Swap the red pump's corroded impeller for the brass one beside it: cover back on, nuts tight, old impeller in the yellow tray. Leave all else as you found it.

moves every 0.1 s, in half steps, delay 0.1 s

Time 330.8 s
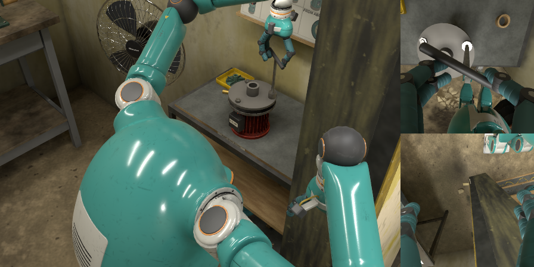C541 R554681379500600499447501584126t500425646i512574647m488574647e548658314 L552678539500600500563500423046t500533645i512468647m488470647e482641552

L500498502500544500500t500495499i500505499m500504499
L500498502500534500500t500490498i500507499m500506499
Lt500489497i500509498m500507498
Lt500490498i500508498m500504499
Lt500493499i500507499m500500499
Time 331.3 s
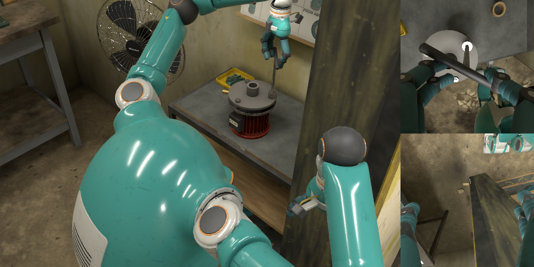C541 R554681379500600499447501584126t500425646i512574647m488574647e548658314 L551678539500600500543500410042t500531645i512468647m488476645e482642552

Lt500495499i500506499m500497501
L500498502500514498500t500496499i500505499m500496501
L500498502500528500500t500497499i500504499m500496501e500496498
L500498502500538500500t500497500
L502498502498538500500t500494499i500505499m500499500
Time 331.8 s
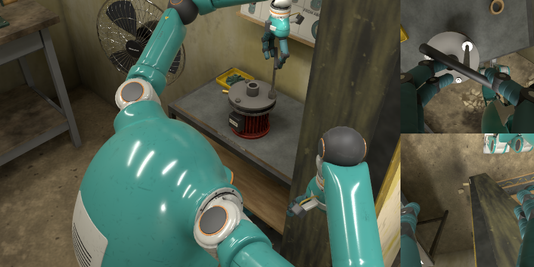C541 R554681379500600499447501584126t500425646i512574647m488574647e548659314 L551678539500600500529500404046t500533645i512468647m488473646e482642552

L502498502498528500500t500491499i500508499m500503500
L502498502500516500500t500488497i500509498m500505499
hold
Lt500491498i500508499m500501500
Lt500494499i500507499m500498500
L502498502501494496500i500506499
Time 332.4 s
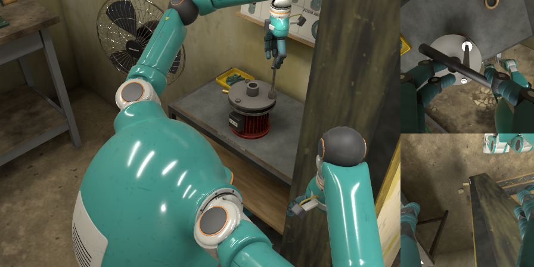C541 R553681379500600499447501584126t500425646i512574647m488574647e548659314 L551678539500600500520500402043t500532645i512467647m488476646e482642552

L503496505499468494500t500497499i500504499m500495500
L503496507495442491500t500501500i500501500m500494501
L505496507492420488500i500499500m500494501
L503498507490410488500i500498500e475490506
L503496507488406490500t500502500
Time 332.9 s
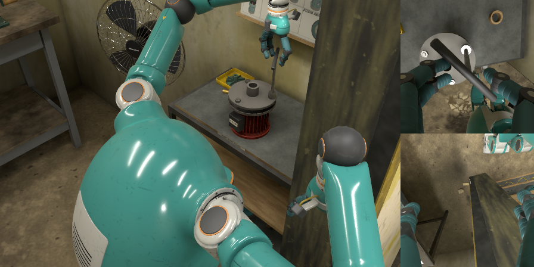C541 R554681379500600499447501584126t500425646i512574647m488574647e548659314 L552677541508600497564493424045t500532645i512469647m488469646e477641554

L503496507490418490500
L503498505489436492500
L502498502493458495500
L500500502496482499500
hold
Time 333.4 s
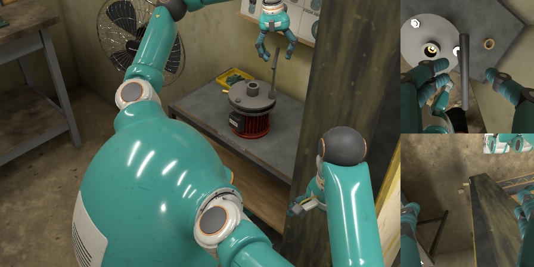C541 R554681379500600499447501584126t500425646i512574647m488574647e548658314 L553676542517598496595482474048t500533645i512468647m488468646e473641555

L500500500500500500500
hold
L500500500
L499500496
L492500488500498500500
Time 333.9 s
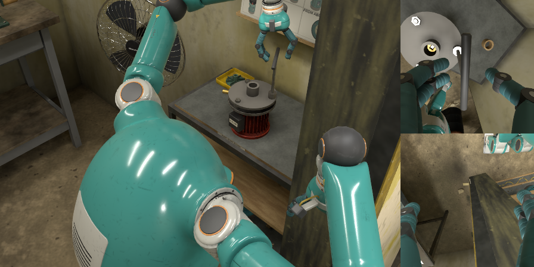C541 R554681379500600499447501585126t500425646i512574647m488574647e548658314 L553676542517598495595482474048t500533645i512468647m488468646e473641555

L490500486t500495500i500505500m500505500
hold
Lt500495500i500505500m500505500
Lt500495500i500505500m500505500
Lt500495500i500505500m500505500
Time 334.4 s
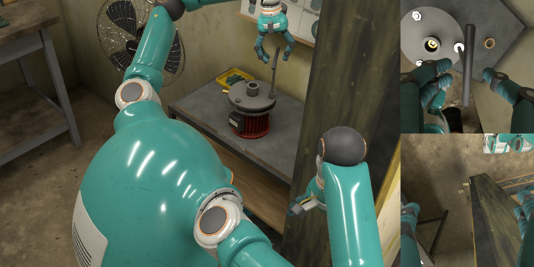C541 R554681379500600499447501584126t500425646i512574647m488574647e548658314 L552677540517598496595482475038t500528645i512473647m488473646e472641555

Lt500495500i500505500m500505500
Lt500495500i500505500m500505500
Lt500495500i500505500m500505500
Lt500495500i500505500m500505500
Lt500495500i500505500m500505500
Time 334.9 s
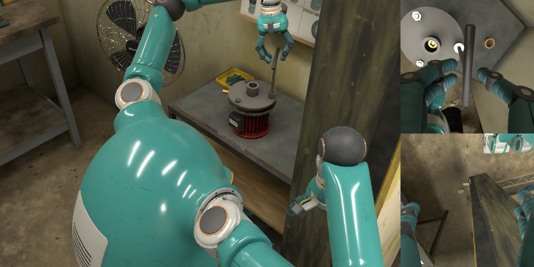C541 R554681379500600499447501584126t500425646i512574647m488574647e548658314 L552676540517598496595482475023t500521645i512480647m488481646e472641555

Lt500495500i500505500m500505500
Lt500495500i500505500m500505500
Lt500495500i500505500m500505500
Lt500495500i500505500m500505500
Lt500501500i500505500m500502500
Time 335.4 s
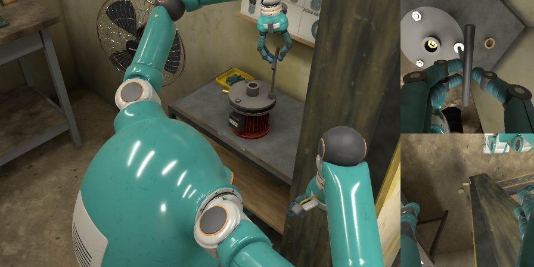C541 R554681379500600499447501584126t500425646i512574647m488574647e548658314 L552676540517598496595482475009t500514646i512487647m488487647e472641555

Lt500497499i500502499m500503499
Lt500490496i500506497m500507497
Lt500484492i500510495m500511495
Lt500484492i500511495m500512495
Lt500484493i500512495
Lm500512495
Lt500485493
hold
L500490500
L500472500500498500500
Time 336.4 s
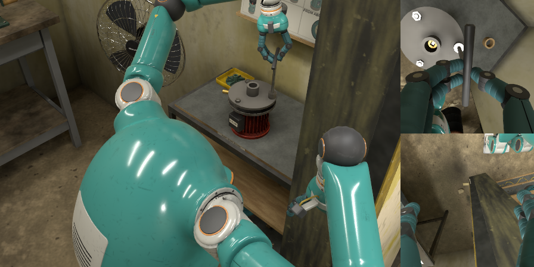C541 R554681379500600499447501584126t500425646i512574647m488574647e548658314 L552676540517598496595483475006t500512645i512489646m488489646e472640555

L511462494500482500500
L531468487500456502500
L551486478501432504500e553472463
L564500473502414502500e563474456
L561520474502416500500e560484460
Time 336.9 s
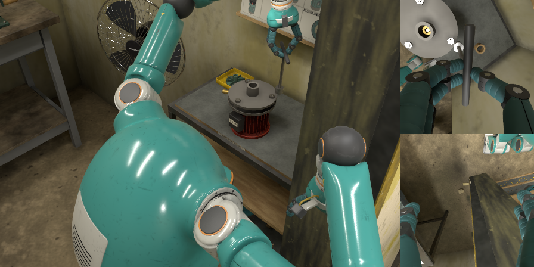C541 R554681379500600499447501584126t500425646i512574647m488574647e548658314 L562670536515599503596484521006t500512645i512489646m488489646e483635547

L546542482502436500500
L533558487500458498500
L526566490500470498500
L524568490500476500500
L522566488500478500500
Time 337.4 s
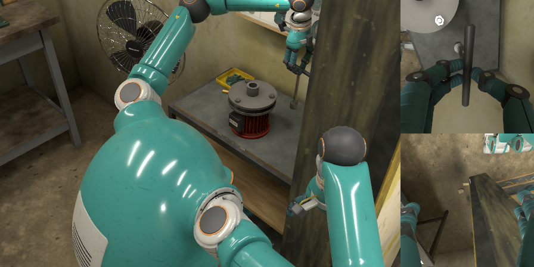C541 R554681379500600499447501584126t500425646i512574647m488574647e548658314 L571686532513599509580484558006t500512645i512489646m488489646e492638544

L520562491500478500500
L517552493500482498500
L513536496500488498500
hold
L500500498500498500500
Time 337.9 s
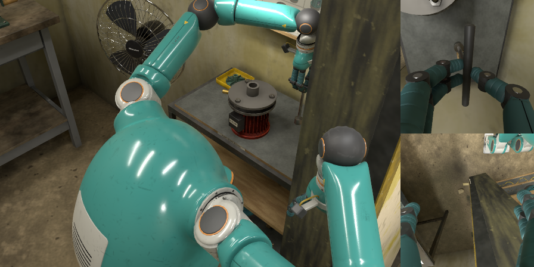C541 R554681379500600499447501584126t500425646i512574647m488574647e548658314 L576698531512599511571484569006t500512645i512489646m488489646e497642543

hold
hold
L515502495
L530506489
L537508486500502500500
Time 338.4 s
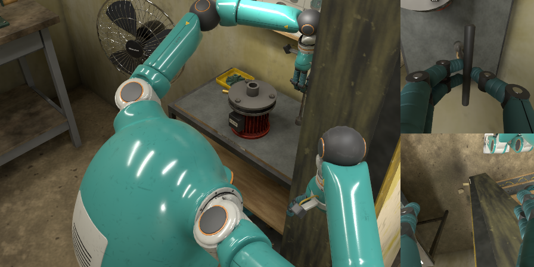C541 R553681379500600499447501585126t500425646i512574647m488574647e548658314 L579699530511599511570484569006t500512645i512489646m488489646e500643541

L537506486500502498500
L528508489
L520512491
L511516496
L504518499
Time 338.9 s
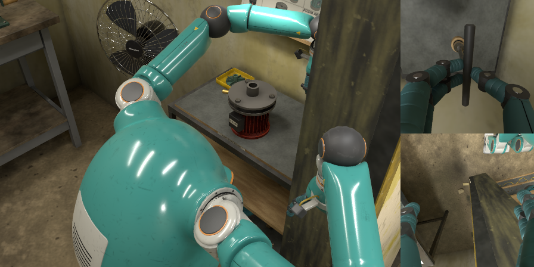C541 R554681379500600499447501584126t500425646i512574647m488574647e548658314 L586702527512599511571483569006t500512645i512489646m488489646e506646537

L500516500
L500514500
L500508500
hold
hold
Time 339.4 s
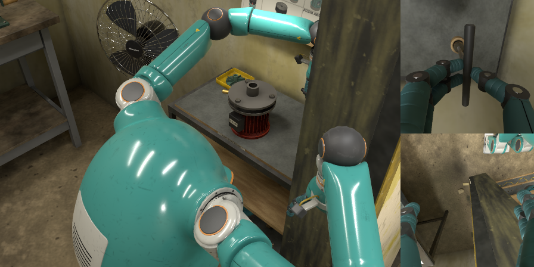C541 R554681379500600499447501584126t500425646i512574647m488574647e548658314 L586705527512599511571483569006t500512645i512489646m488489646e506647537

L498508500
L498520500
L500524500
L500522500
L500522500e504502499
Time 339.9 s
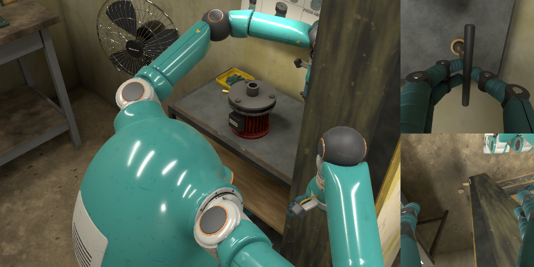C541 R554681379500600499447501584126t500425646i512574647m488574647e548658314 L586710527512599511571483569006t500512645i512489646m488489646e506649538

L500522500t500489495i500509496m500510496
Lt500496499i500503499m500503499
Lt500501500i500499500m500499500
L500498500t500502500i500498500m500498500
Lt500503500i500497500m500497500
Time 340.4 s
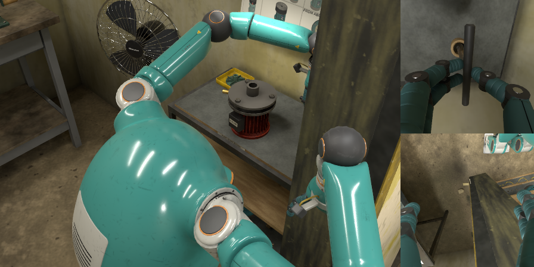C541 R554681379500600499447501585126t500425646i512574647m488574647e548658314 L586713527512599511571483569010t500514646i512487647m488487647e507649538

Lt500504500i500496500m500496500
Lt500509500i500491500m500491500
hold
hold
hold
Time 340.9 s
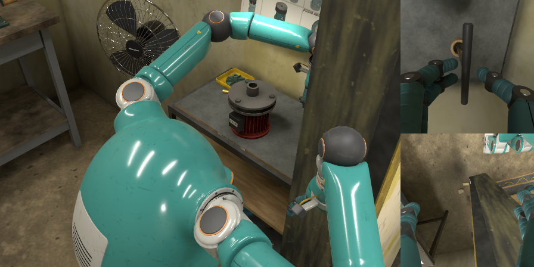C541 R554681379500600499447501584126t500425646i512574647m488574647e548658314 L586713527512599511571483569028t500523646i512478647m488478647e507649538

Lt500501500
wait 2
L496482499
L494464497
L493452495
L489454492t500504500i500496500m500496500
